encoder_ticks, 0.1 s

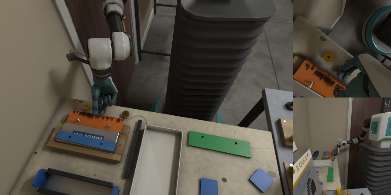R joints -18 44 112 33 -69 -155, 383 -447 36, 84 -12 -53, -53 7 -85, 25, tips 15 27 125, 24 67 126, 6 67 126, -10 40 66, -22 40 59. Torso joints 446. Base. Camera 709 -241 610, -57 -5 -82, -6 100 -2
1840,2553,3319,2419,1268,282,25,15,27,125,24,67,126,6,67,126,-10,40,66,-22,40,59,446,0,0,2048

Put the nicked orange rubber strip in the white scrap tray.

1881,2523,3291,2412,1247,252,25,15,27,124,24,67,126,6,67,126,-10,41,67,-21,40,59,446,0,0,2048
